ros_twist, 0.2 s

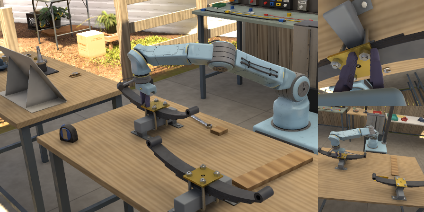R 576 -346 122, 0 0 -100, -16 -99 0, 25. Camera 1645 1115 824, -57 -73 -37, -77 64 -7

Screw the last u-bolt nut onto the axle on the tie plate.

twist: {linear: {x: 0.023, y: 0.003, z: 0.000}, angular: {x: 0.00, y: 0.00, z: 2.17}}
gripper: {position: 0.025}
